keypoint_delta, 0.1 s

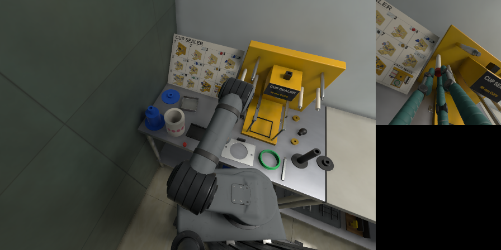R 260 647 584, 42 7 91, 27 -96 -5, 19. Base. Head -1 60. Camera 842, 0 87 50, 100 0 0

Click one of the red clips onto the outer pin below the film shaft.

R502500506505481498495519500 B500500500
